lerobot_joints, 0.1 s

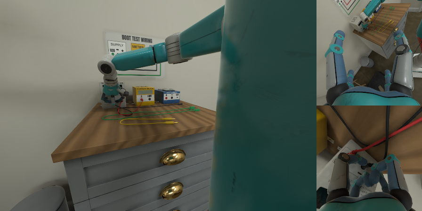R joints 82 63 -83 77 66 -69 -14, 639 -434 39, 42 -33 -85, 61 79 0, 19, tips 0 -15 111, 11 0 74, 0 17 111, -1 0 74. L joints 87 58 -15 106 -68 86 -65, 385 127 428, 26 -79 -55, -87 -45 23, 126, tips 0 73 123, 73 0 123, 0 -73 123, -73 0 123. Torso joints 407. Base. Head -58 13. Camera 127 -79 156, 52 -83 -23, -85 -53 0
{"right_j1.pos": 82.3, "right_j2.pos": 62.8, "right_j3.pos": -83.4, "right_j4.pos": 76.7, "right_j5.pos": 66.4, "right_j6.pos": -69.0, "right_j7.pos": -13.9, "right_grip.pos": 15, "right_thumb_x.pos": 0.0, "right_thumb_y.pos": -15.3, "right_thumb_z.pos": 110.9, "right_index_x.pos": 10.8, "right_index_y.pos": 0.0, "right_index_z.pos": 74.1, "right_middle_x.pos": 0.0, "right_middle_y.pos": 16.6, "right_middle_z.pos": 111.3, "right_ring_x.pos": -0.9, "right_ring_y.pos": 0.0, "right_ring_z.pos": 73.9, "left_j1.pos": 86.8, "left_j2.pos": 58.0, "left_j3.pos": -14.9, "left_j4.pos": 105.8, "left_j5.pos": -68.5, "left_j6.pos": 85.6, "left_j7.pos": -64.8, "left_grip.pos": 100, "left_thumb_x.pos": 0.0, "left_thumb_y.pos": 72.7, "left_thumb_z.pos": 123.1, "left_index_x.pos": 72.8, "left_index_y.pos": 0.0, "left_index_z.pos": 123.1, "left_middle_x.pos": 0.0, "left_middle_y.pos": -72.8, "left_middle_z.pos": 123.1, "left_ring_x.pos": -72.8, "left_ring_y.pos": 0.0, "left_ring_z.pos": 123.1, "t1.pos": 406.5, "forward.pos": 0.0, "left.pos": 0.0, "turn_left.pos": 0.0, "pan.pos": -57.9, "tilt.pos": 13.2}

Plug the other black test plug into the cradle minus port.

{"right_j1.pos": 82.8, "right_j2.pos": 63.9, "right_j3.pos": -83.2, "right_j4.pos": 79.1, "right_j5.pos": 66.4, "right_j6.pos": -70.2, "right_j7.pos": -12.7, "right_grip.pos": 13, "right_thumb_x.pos": 0.0, "right_thumb_y.pos": -14.6, "right_thumb_z.pos": 111.0, "right_index_x.pos": 94.7, "right_index_y.pos": 0.0, "right_index_z.pos": 110.1, "right_middle_x.pos": 0.0, "right_middle_y.pos": 15.2, "right_middle_z.pos": 111.3, "right_ring_x.pos": -95.4, "right_ring_y.pos": 0.0, "right_ring_z.pos": 109.8, "left_j1.pos": 86.8, "left_j2.pos": 58.0, "left_j3.pos": -14.9, "left_j4.pos": 105.8, "left_j5.pos": -68.4, "left_j6.pos": 85.6, "left_j7.pos": -64.8, "left_grip.pos": 100, "left_thumb_x.pos": 0.0, "left_thumb_y.pos": 72.7, "left_thumb_z.pos": 123.1, "left_index_x.pos": 72.8, "left_index_y.pos": 0.0, "left_index_z.pos": 123.1, "left_middle_x.pos": 0.0, "left_middle_y.pos": -72.8, "left_middle_z.pos": 123.1, "left_ring_x.pos": -72.8, "left_ring_y.pos": 0.0, "left_ring_z.pos": 123.1, "t1.pos": 406.5, "forward.pos": 0.1, "left.pos": 0.0, "turn_left.pos": 0.0, "pan.pos": -57.9, "tilt.pos": 13.2}
